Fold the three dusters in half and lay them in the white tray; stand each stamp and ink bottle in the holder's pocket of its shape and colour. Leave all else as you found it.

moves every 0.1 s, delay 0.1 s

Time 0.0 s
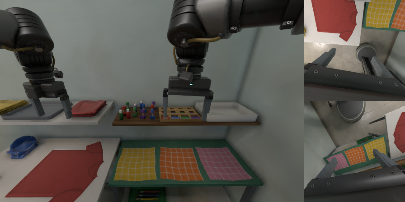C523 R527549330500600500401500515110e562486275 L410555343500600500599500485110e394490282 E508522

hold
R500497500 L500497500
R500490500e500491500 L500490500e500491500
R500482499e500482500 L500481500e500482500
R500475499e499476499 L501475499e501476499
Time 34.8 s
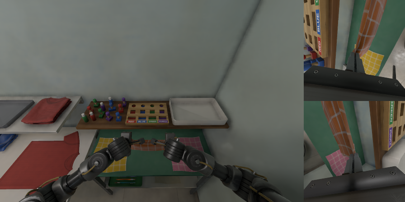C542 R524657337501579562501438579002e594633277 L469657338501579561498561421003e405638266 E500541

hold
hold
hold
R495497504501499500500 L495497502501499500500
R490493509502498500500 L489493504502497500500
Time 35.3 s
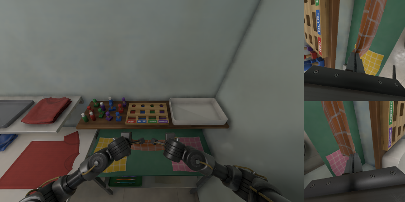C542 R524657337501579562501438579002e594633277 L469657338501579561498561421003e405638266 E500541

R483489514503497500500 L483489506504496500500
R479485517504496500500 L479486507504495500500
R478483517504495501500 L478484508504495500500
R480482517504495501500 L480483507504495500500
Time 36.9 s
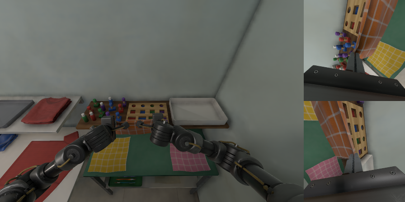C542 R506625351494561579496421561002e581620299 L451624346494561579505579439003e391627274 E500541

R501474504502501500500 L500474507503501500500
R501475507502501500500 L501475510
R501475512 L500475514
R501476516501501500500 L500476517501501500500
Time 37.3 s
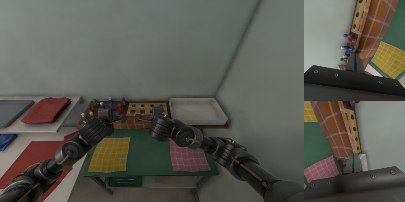C542 R506613352495558581497419558002e577618302 L450614349495558581504581442003e395627278 E500541

R501479519 L500479520
R501482520501501500500 L501482521
R501486520501501500500 L501486521501500501500
R502489521 L502488522501501501500
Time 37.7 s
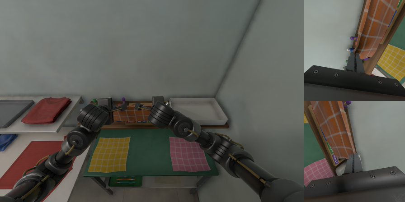C542 R506605360496558581497418558002e572616304 L451605357496558582504582443003e403626285 E500541

R503492522500501500500 L502491524
R503493523 L503492525
R503495521501501500500 L503495522
R503496519501501500500 L502496520500501500500
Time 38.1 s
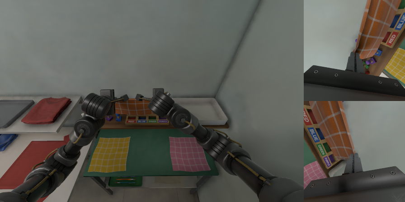C542 R507601369497558581498418558002e569614305 L452601367497557582502582443003e410625290 E500541

R503498514 L502498515
R502499509 L502499510
R501499504 L501500504501500500500
L500500501
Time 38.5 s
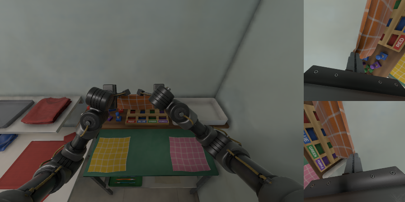C542 R508600375498557582498418557002e569613306 L452600374497557582502582443003e415624292 E500541

hold
hold
hold
hold
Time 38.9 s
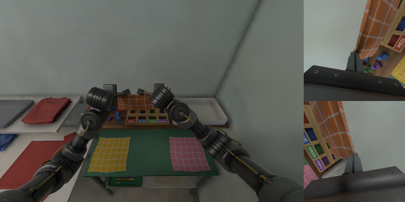C542 R508600375497557582498418557002e569613307 L453600374498557582502582443003e415625292 E500541

hold
hold
hold
hold
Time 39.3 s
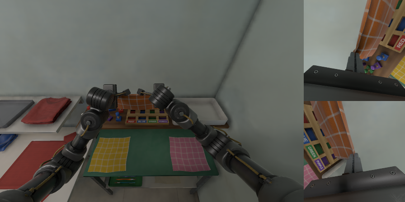C542 R508600375497557582499418557002e569613307 L453600374498557582502582443003e415625292 E500541

hold
B500500499
B500500490
B500500473
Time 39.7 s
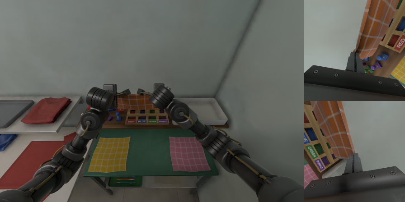C542 R508600375497557582498418557002e569613307 L452600374498557582502582443003e415625292 E500541

R502500500 L502499500 B500500455
R505500500 L504499500 B500500443
B500500437
L503500500 B500500439
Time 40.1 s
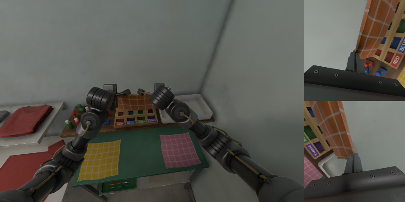C542 R508600375498557582498418557002e567613308 L453600374498557582502582443003e413625290 E500541

B500500447
L497499499 B500500459
L496499499 B500500477
R497500500 L497500499
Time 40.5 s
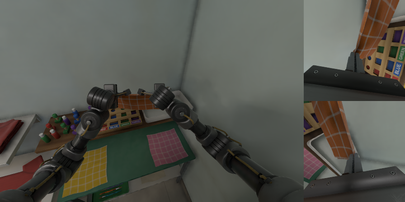C542 R508600375497557582499418557002e568613307 L453600374497557582502582443003e414624292 E500541

hold
hold
hold
hold
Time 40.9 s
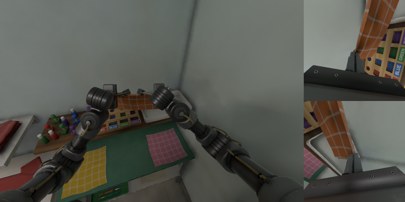C542 R508600375497557582498418557002e569613306 L453600374498557582502582443003e415625292 E500541

hold
hold
hold
hold
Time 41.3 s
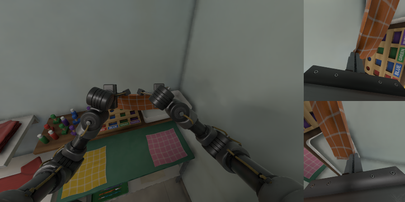C542 R508600376497557582499418557002e569613307 L453600374498557582502582443003e415625292 E500541

hold
hold
hold
hold
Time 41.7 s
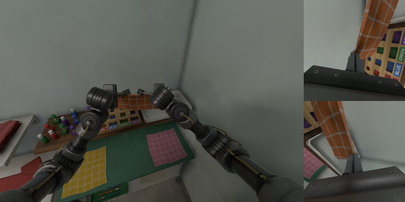C542 R508600376497557582498418557002e569613307 L453600374498557582502582443003e415625292 E500541

hold
hold
hold
R503500503 L503500502
R507500506501499500500 L507500504501499500500
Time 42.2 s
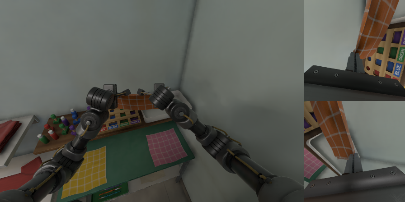C542 R508600376497557582498418557002e569613307 L453600374498557582502582443003e415625292 E500541

R512500510502498500500 L512499507502498500500
R515500514502497500500 L514499509502497500500
R516499516 L516499510501498500500
R516500516501498500500 L516500510501498500500
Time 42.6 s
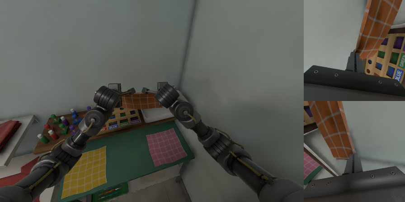C542 R513600380495556583497417556002e571615305 L458600377495555583504583445003e412620296 E500541

R516499515502497500500 L516500510501498500500
R515499515502497500500 L515499510501497501500
R515499515502497500500 L516499510501497500500
R515500516501497500500 L516500510501497500500
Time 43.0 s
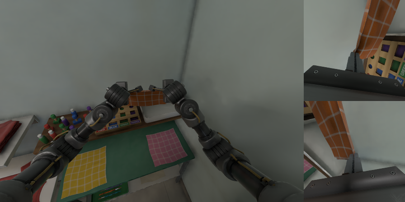C542 R519600387492554584495416554002e570619302 L464600382491554584505584446003e413614302 E500541

R515500516501497500500 L516501510501498500500
R514500516501498500500 L515500511500498500500
R514500516501498500500 L515499511500498500500
R514500516500497500500 L515499510500497500500
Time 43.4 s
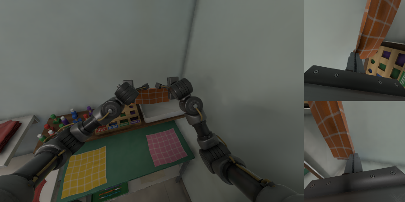C542 R525600394488553584493415553002e566621299 L470600386488553584507585447003e416608307 E500541

R514500516500497500500 L515500510500497500500
R514500516500497500500 L515501510500497500500
R515501517500497500500 L515501511500497500500
R515501518500497500500 L516501511500497500500
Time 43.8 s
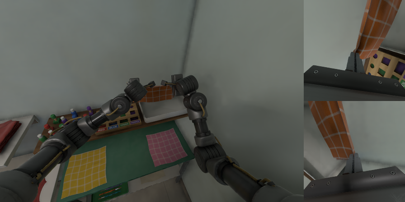C542 R531600401484553583490416553002e560621299 L477600391484553583509585448003e422603312 E500541

R515502517500497500500 L516502511500497500500
R515502517500497500500 L516502511499496499500
R514503517500497500500e501490509 L515503511499496499500
R513503517499497499500 L514503511499497500500
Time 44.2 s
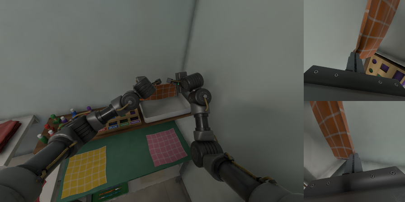C542 R537601408480554582488416552002e556618301 L483601396480554582513584447003e429599315 E500541

R512504517499497499500 L513504511499497500500
R510504517499497500500 L512504511
R508505516498498500500 L509506511499498499500
R506506515498498499500 L507507511498498499500
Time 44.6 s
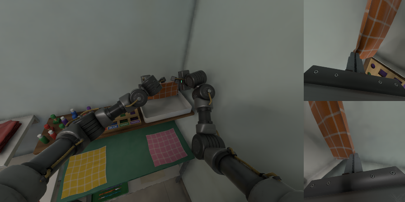C542 R541603415477555580485417553002e557613306 L488603400477555580515583447003e437596317 E500541

R505510516497499499500 L505510513496498499500
R504514516495499499500 L505513513495499499500
R502516515494499498500 L503517513495499498500
R500518512494499498500 L500518512495499498500
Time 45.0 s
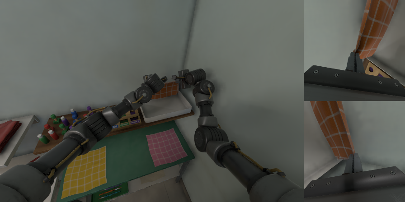C542 R543608422476560576483420558002e560607310 L491608406476560576518580442003e445595317 E500541

R498516510495500498500 L498516509495500498500
R498513507496500499500 L498513506496500499500
R498510504497500499500 L498510504497500499500
R499506502 L499507503498500499500
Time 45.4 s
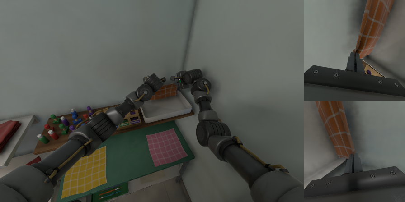C542 R543615426477566572480425563002e561602314 L490615409477566572520576437003e449596316 E500541

R500503501499500499500
L500501500
hold
hold
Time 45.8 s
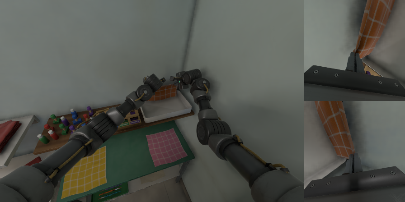C542 R543616427478567571480426564002e561601314 L490616410478567571520574436003e450596316 E500541

hold
hold
hold
hold
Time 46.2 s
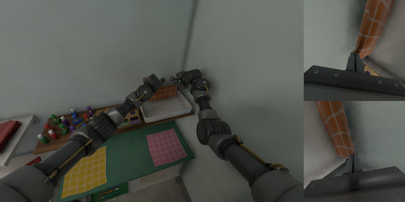C542 R543616427478567571480426564002e561601314 L490616410478567571520575436003e450596316 E500541

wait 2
R500502497 L500502497499500500500
R501505495499500500500 L500504495498500500500
R502508492498500500500 L501508492498500500500
R502509491498500499500 L502510490497500500500
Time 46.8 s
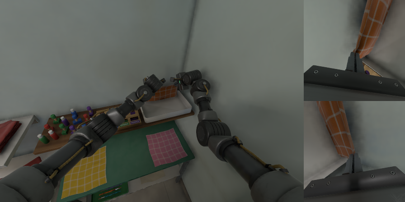C542 R543617425478568570480427565002e561602314 L490617409478568570520573435003e450597315 E500541

R502511490498500499500 L503511489497500499500
R503511489497501499500 L503510489497500499500
R503510489497501499500 L502511489497500499500
R503511489497500499500 L503511489497500499500
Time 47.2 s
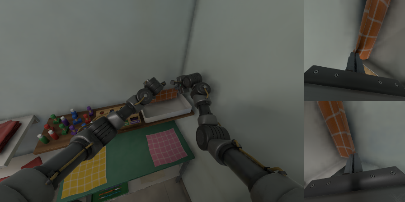C542 R544622421479571568479429567002e561606311 L491622405478571567521571432003e450600314 E500541

R503511489497500499500 L503511489497500499500
R504510489497500499500 L504510489497500499500
R504510489497500499500 L503510488496500499500
R503511489496500499500 L503510489496500499500
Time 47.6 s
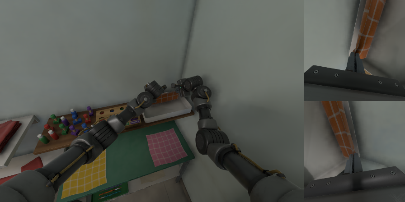C542 R546626417480574565478432570002e561610309 L493626400480574564522567429003e450603312 E500541

R503511489496500499500 L503511489497500499500
R503511489497500499500 L503512489497500499500
R503511490497500499500 L503511489497500499500
R503511490496500499500 L503511490496500499500
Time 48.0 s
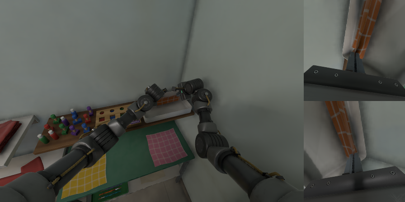C542 R547631412481577561477436573002e561613306 L494631396481577560523563426003e451607309 E500541

R503512489496500499500 L503512490496500499500
R503512490497500499500 L503512490497500499500
R503512490497500499500 L503511490497500499500
R503511490497500499500 L503511490
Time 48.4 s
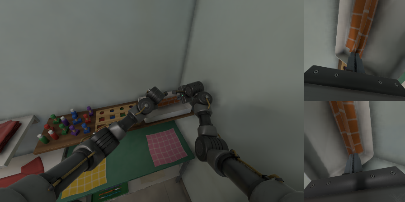C542 R548636408482580557477440576002e560615304 L495636391482580557524560423003e451610307 E500541

R503512490498500499500 L503511490498500499500
R503511490498500499500e504507495 L502512490497500499500
R503512490498500499500 L502512490
R503511491498500499500 L503511490498500500500
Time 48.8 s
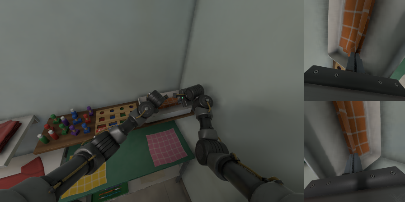C542 R549640404483582555476443578002e561618302 L496640387483583554524556421003e452613305 E500541

R503510492498500499500 L503510492498500500500
R502508493 L502508493
R502506495499500500500 L501506495
R501504497 L501504497
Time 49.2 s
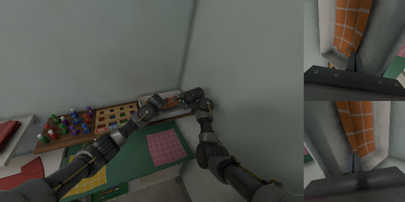C542 R550645401484583553475445580002e562621300 L498644384483584552524555420003e452615303 E500541

L500502499
R500501499 L500501499
hold
hold
hold
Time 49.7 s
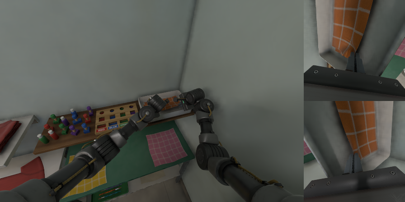C542 R551645400484584552475445580002e562622299 L498645383483584552524555420003e452616302 E500541

R500499500500500500516 L499500500499500500515
hold
L500500500
R500500500 L501501499500500500500
L500501500
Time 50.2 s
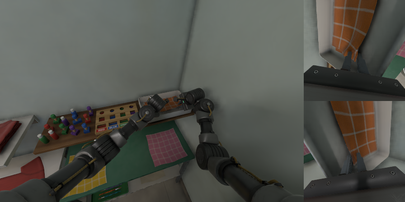C542 R551645400484583553475445580018e562621299 L498645384483584551524554419017e452615303 E500541

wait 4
R500500499 L501499499
R501496498 L501495497501500500500
R502490496501500500500 L502490494
R502483493502500501500 L503484490502500500500
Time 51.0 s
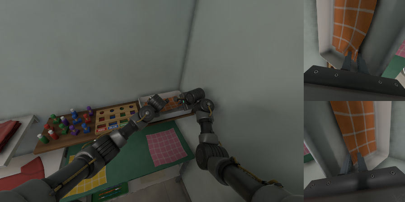C542 R551644400484584552475445580018e561622299 L498644383483584552524554420018e452616302 E500541

R503481490503500501500 L503481488503499501500
R504481489 L503480488503499501500
R504482488502500500500 L503482490503500501500e495493506
R504483488503500501500 L503484491503500501500
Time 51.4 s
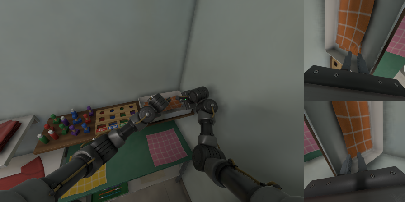C542 R552637396483582555476442578018e557623297 L499637379482582555525558422018e450615304 E500541

R504486486503501501500 L502486492503501501500
R504486484503503501500 L501485493503503501500
R503486483504505501500 L500485493503505501500
R502486482504507501500 L499486494504507501500
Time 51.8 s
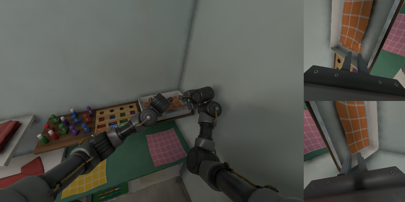C542 R554631390483579559478439576018e551624294 L500631375483579559522561424018e447613305 E500541

R502489481503507501500 L499489494504508501500
R503493480502507500500 L500494493502508500500
R503497479501507500500 L501497492501507500500
R504500478500508500500 L502500492500507500500
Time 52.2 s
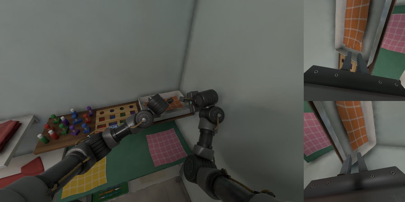C542 R555626383488576564486435574018e549629288 L500626373488576564514565425018e443614305 E500541

R504502476500508500500e503512484 L503501491500507500500
R504503475500507500500e503512483 L503502490500507500500
R503503476500507500500e503511483 L503503489500507500500
R503504478500506500500e504510483 L502504489500506500500
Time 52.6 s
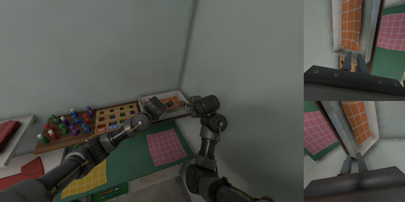C542 R556626373495575565494434575018e550634281 L501626369495576565506565424018e441618302 E500541

R503505481500504500500e502509485 L502505489500505500500
R503506484499502500500 L502506489
R504507487 L503508489
R504509489499500500500e503507487 L503509489499500500500
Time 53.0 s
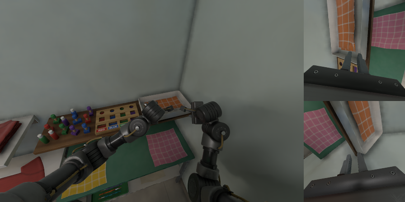C542 R558628365499576565499435576018e551638274 L502628364500576565501565424018e439621299 E500541

R503513489498500500500e507508485 L502512489498500500500
R503515490498500500500 L502515489498499500500
R503517490498499500500 L502517489497499500500
R502520491497499500500 L502520489497499500500
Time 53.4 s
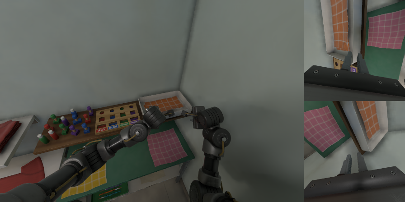C542 R559633360499577564499436577018e552641269 L503633360499577564501564423018e438623298 E500541

R501522492496498500500 L502522488496498500500
R502523493496498500500 L502523488496498500500
R501524494496497500500 L502524489496498500500
R501521496496497500500 L502521491496497500500
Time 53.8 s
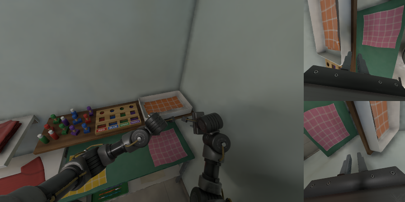C542 R560642357498580560497440580018e551643263 L504642355498580560503560420018e439626294 E500541

R500518497497498500500e506503493 L502518492497497500500
R500513499498498500500e507503494 L501513494498498499500
R500509499e503502497 L500508496499499500500
R499504500499499500500e499500500 L500504498499499500500
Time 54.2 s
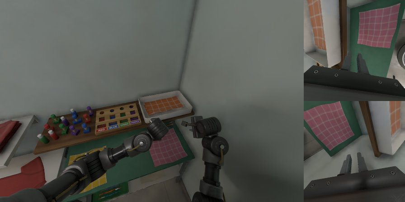C542 R560650356496583556494444582018e553644260 L504650352496583556506556418018e439628292 E500541

Re500500501
R500499500
hold
hold
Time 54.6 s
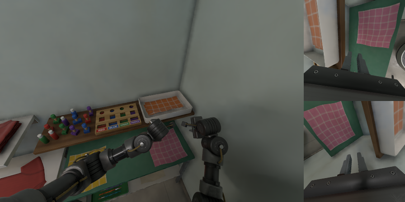C542 R560651356495583555494445583018e552644260 L504651351495583555507556417018e439628291 E500541

R500502500 L500502500
R500507500e501507500 L500506500e500507499
R500513500e500514500 L500513500e500514500
R500519500e499520500 L500519500e500520500
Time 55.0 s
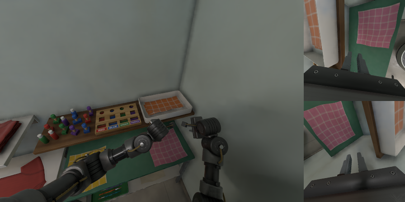C542 R560651356495583555494444583018e553644260 L505651351496583555507556417018e439628291 E500541

R500523500e501522499 L500523500e500522499
R500528500e504523497 L500527500e499523498
R500526500e503523498 L500525500e499522499
R500522499e501522500 L500522500e500522500
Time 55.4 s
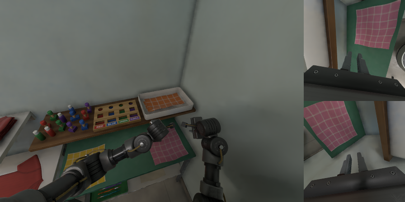C542 R560652356495583555494444583018e553644259 L505652351496583555507556417018e439629290 E500541

R500519500e499521501 L500520500e500522500
R500521500e500522500 L500522500e500522500
R500522500e500522500 L500522500e500522500
R500523500e500522500 L500522500e500522500
